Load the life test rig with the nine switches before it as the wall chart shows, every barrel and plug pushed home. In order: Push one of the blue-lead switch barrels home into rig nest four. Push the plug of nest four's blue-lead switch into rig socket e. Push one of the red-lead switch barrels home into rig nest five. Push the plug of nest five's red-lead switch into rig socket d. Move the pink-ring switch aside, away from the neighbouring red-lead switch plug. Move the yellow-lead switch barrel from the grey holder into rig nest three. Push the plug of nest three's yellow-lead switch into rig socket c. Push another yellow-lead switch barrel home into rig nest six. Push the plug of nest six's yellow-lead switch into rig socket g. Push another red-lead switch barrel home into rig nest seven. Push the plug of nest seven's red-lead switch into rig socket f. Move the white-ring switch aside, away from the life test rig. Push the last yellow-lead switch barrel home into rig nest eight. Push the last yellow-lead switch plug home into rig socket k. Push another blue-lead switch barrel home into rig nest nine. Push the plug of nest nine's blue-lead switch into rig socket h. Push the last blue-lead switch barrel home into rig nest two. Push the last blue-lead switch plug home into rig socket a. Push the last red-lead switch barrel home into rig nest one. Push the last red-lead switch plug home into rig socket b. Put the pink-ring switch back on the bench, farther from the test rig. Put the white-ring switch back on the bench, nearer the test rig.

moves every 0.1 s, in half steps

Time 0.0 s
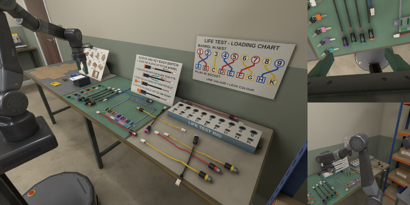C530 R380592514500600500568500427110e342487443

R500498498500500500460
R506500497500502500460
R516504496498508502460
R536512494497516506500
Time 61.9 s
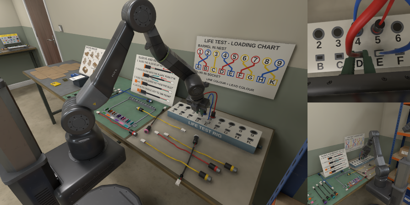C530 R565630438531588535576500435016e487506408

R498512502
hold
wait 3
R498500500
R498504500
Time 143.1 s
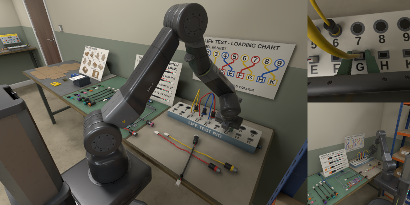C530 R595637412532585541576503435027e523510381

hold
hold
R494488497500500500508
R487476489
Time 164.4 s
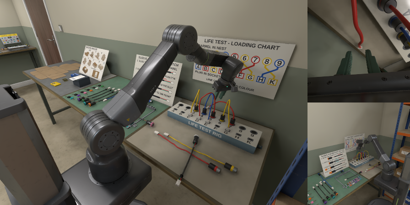C530 R597622464493595530403500477028e525526408

R500510498
R498502498500500500500
hold
hold
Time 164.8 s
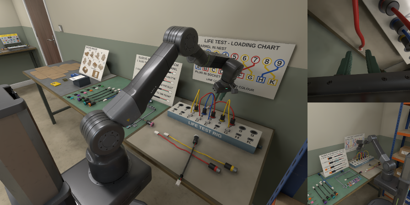C530 R597624463493595530403500477028e525527408

R498528500
R498554500
R498556500
R496536498
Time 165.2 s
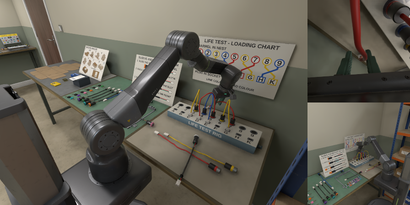C530 R597633464493595530403500477028e527531410

R481518496
R467506491
R459498490
R459498490
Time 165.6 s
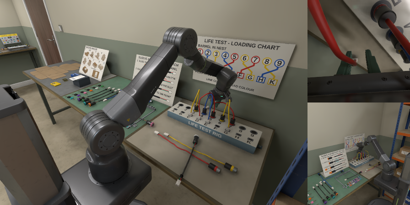C530 R590635462493595530403500477028e525528409

R461498490
R461498490
R459498490
R463496492
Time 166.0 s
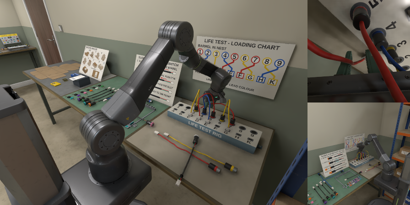C530 R582635460493595530403500477028e521523408

R485496496
R508494501
R512472503
R506448501
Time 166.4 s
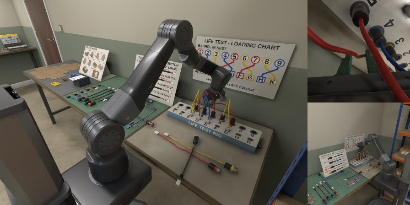C530 R583631460493595530403500477028e520521408

R500456498
hold
hold
hold
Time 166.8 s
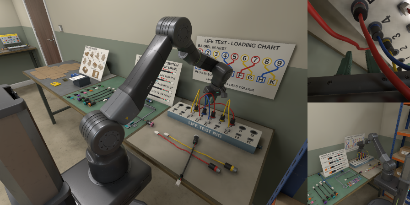C530 R583628460493595530403500477028e519519407

R498486500500500500503
R496472502500498500500
R493452513498494498500
R490442523494488499500
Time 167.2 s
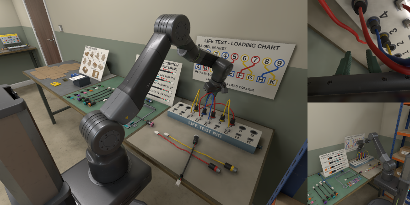C530 R582620462493596528403500474031e517517406

R484456536492482497500
R480482540490478497500
R484504524492480497500
R490516503498486498500
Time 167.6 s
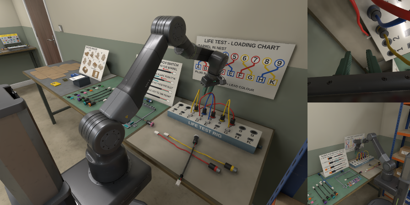C530 R579618468491597521408500461031e514519411

R497516494500486500500
R500516500498486500500
R499532508496486498500
R495550513498490498500
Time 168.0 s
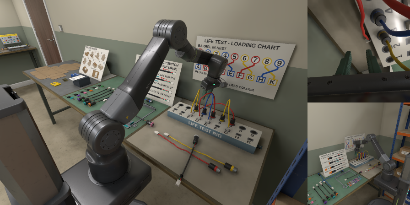C530 R579624469489598518413499452031e516522413

R497546510500494498500
R498530504
R498512500
R498504498
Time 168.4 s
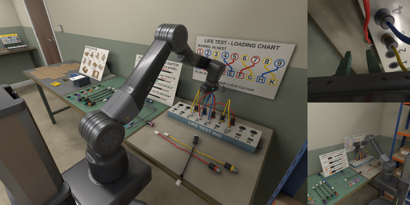C530 R579630470490598518413500450031e517525415

R498500498
hold
R498496498500500500497
R498486498
R498474498
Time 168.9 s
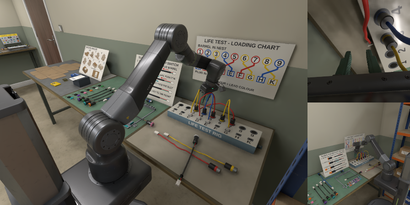C530 R579629470490598518413500450031e517525415

R499456492
R500446482498500498500
R505460469496502498500
R514486464494502497500
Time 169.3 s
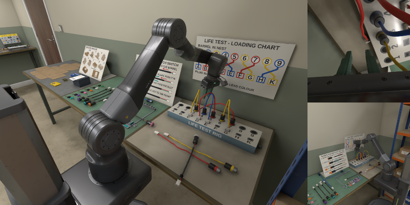C530 R580620466491598517413500451028e515520412

R533500466489502495500
R545502471487500493500
R534488464485492492500
R511472455485484490500
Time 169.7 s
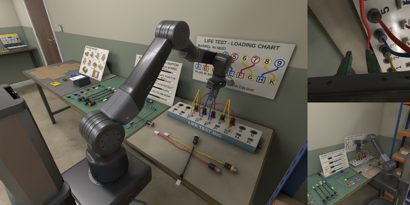C530 R587620459495600508414500449028e518522411

R492468449487480491500
R485480451489480493500
R486500467493486495500
R490514485
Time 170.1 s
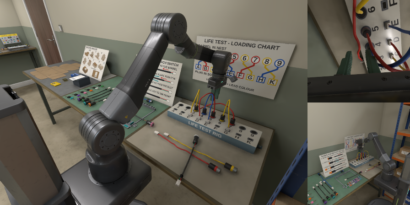C530 R586616450500600500421500438028e514516407

R495512494
hold
hold
hold
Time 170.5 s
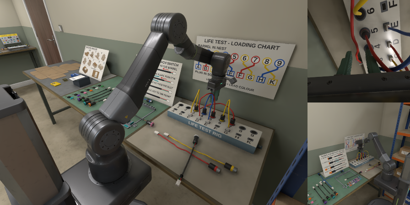C530 R585618449500600500421500438028e514516408

R498528500
R498554500
R498556500
R500540500
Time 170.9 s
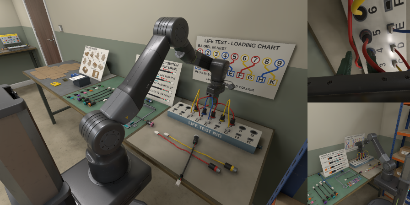C530 R585627449500600500421500438028e516520410

R511522509
R524510520
R531502525
R528502521
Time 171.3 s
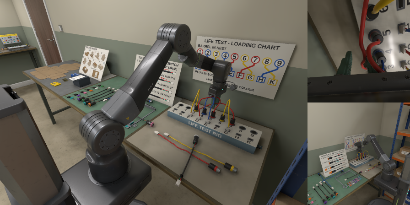C530 R590629454499600500422499438028e520525412

R509500507
R491496493
R487470491
R491450495
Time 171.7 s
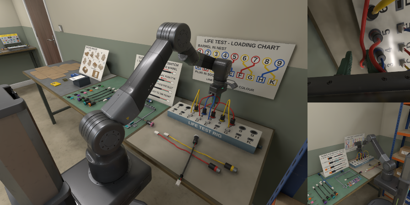C530 R590625453500600500422500438028e519524412

R496460498
hold
hold
hold
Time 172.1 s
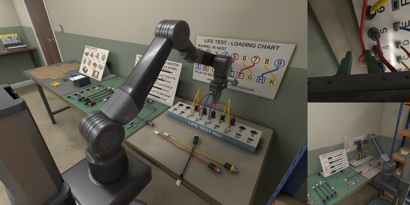C530 R590622453500600500421500438028e518522411

hold
R497494508502502502503
R492492523507506505500
R478498537511514507500
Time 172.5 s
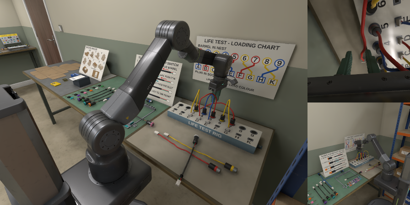C530 R589621456497600503419500441031e518522411

R465504546513522509500
R461504548515518508500
R464504544515510508500
R473520533515504508500
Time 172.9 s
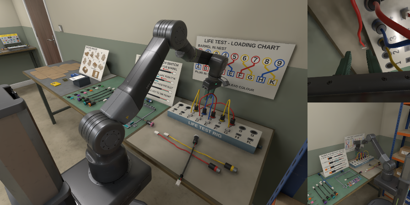C530 R581623466492599514413500450031e516522413

R482536524511500507500
R491538513
R495528507502500500500
R496514500
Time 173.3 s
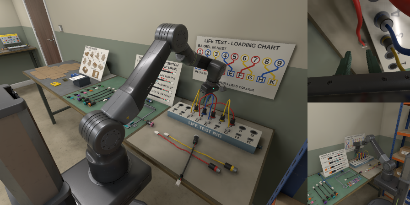C530 R580630469490598518413500450031e518525415

hold
hold
R489508507490492497494
R478518516477484492500
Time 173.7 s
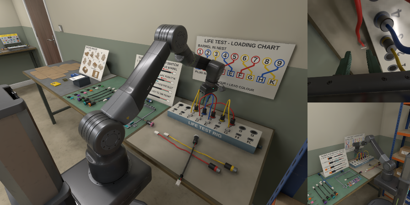C530 R578632470491599512415499447030e517526416

R468526524471478489500
R468526522469478489500
R476524517475482491500
R485522510483488494500
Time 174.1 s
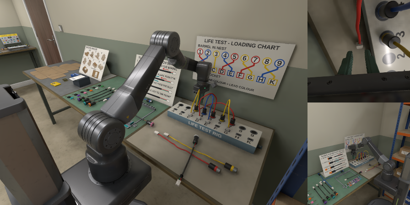C530 R573637474498600491424493436025e513533426

R496530496492494497500
R503540488
R506536485
R505526487500500500500
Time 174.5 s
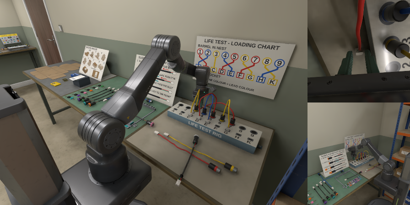C530 R573645472498599489425492435025e514537429

R501518492
R499512494500500500475
R500504496
hold
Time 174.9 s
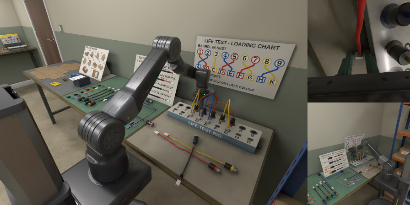C530 R574647472498599489425491435025e514538429

R500498500
hold
hold
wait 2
R500488498500498500500
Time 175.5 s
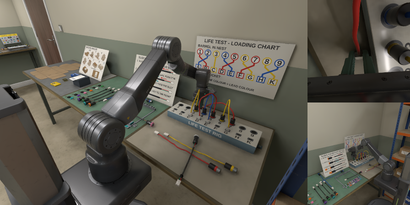C530 R574647472498599489425491435016e515538429

R502472496500494500500
R509448489500484498500
R516430480498468498500
R529412469498446496500
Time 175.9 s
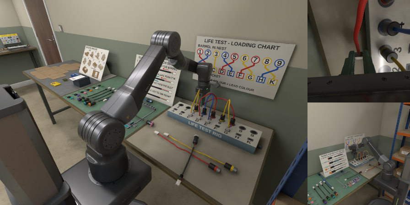C530 R577635469501599488438492422016e513533426

R540402458497426494500
R545400447497416494500
R544406443497412492500
R542412439499410490500
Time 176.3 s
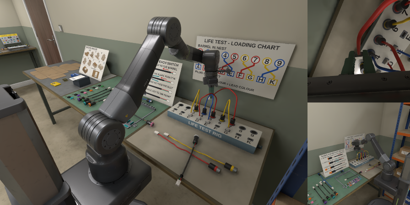C530 R586615458514599492495492400016e511519415

R538416438501410490500
R531420432503412488500
R522424427507416487500
R509426419510422485500
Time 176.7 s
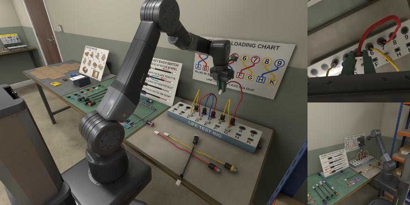C530 R593598443523597508555494417016e506505399

R495432412514430482500
R474446408520446482500
R458466408524462481500
R451498421526480481500
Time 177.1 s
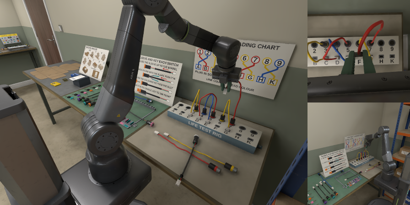C530 R587589424530590533580495440016e494492379

R453528437526494481500
R467562459524502483500
R482586478523508486500
R495596494519508488500
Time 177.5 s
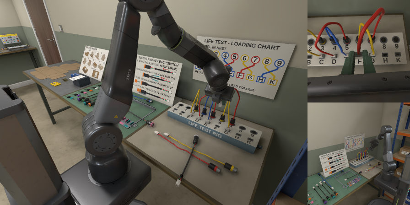C530 R581603416541578547578497437016e492489373

R504592504513508489500
R509586511509506491500
R509580513508506495500
R512570515508504497500
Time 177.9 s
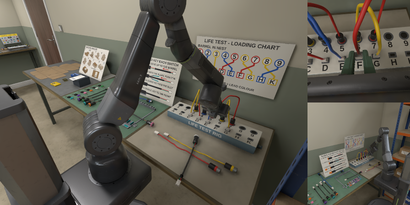C530 R583622418548573549574497433016e507497376

R509560513506502497500
R507544509
R503526508
R500512504
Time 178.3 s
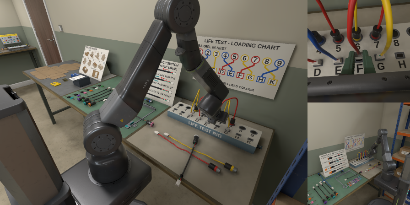C530 R585631420549571550574497433016e516503378

hold
hold
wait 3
R496498500
hold
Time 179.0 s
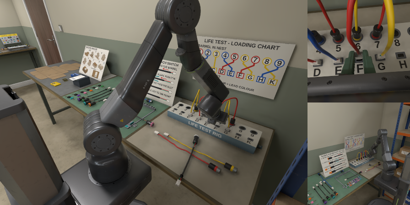C530 R585631420548571551574497433016e517504378

R496498500
hold
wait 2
R498502498502500498500
R498506498504500496500
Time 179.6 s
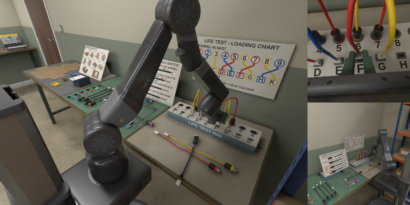C530 R585631421549571551574497433016e517504378

R498508498
R498508500504498498500
R498508500
R498508498
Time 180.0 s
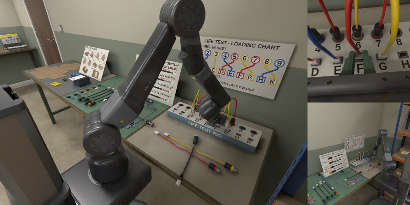C530 R585633420550569553575497433016e520506376

R498508500
R498508500
R498508500
R498510500
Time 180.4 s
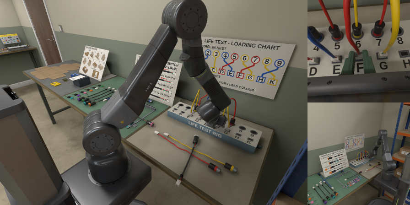C530 R585635420550569553575497433016e522507376

R498514500
R498518500
R498516500
R498518500
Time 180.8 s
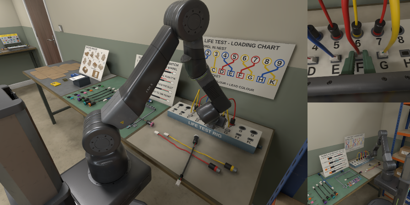C530 R585636420550568553575497433016e524508376

hold
hold
R496504500
R496500500498500500511
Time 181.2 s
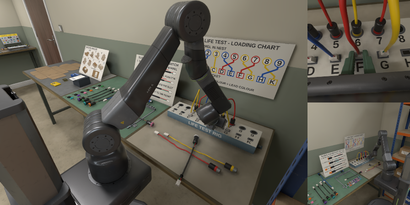C530 R585637420550568553574497433016e524509376

hold
hold
R498498500
hold
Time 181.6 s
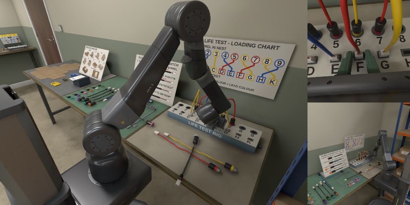C530 R585637420550569553575497433027e524509376

hold
hold
R491490493500502500509
R485480488
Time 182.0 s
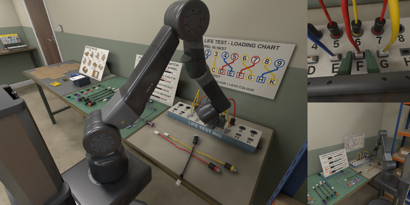C530 R584636420550569553574497433027e523508376

R475462475500500500500
R468448465
R463434460
R462432460
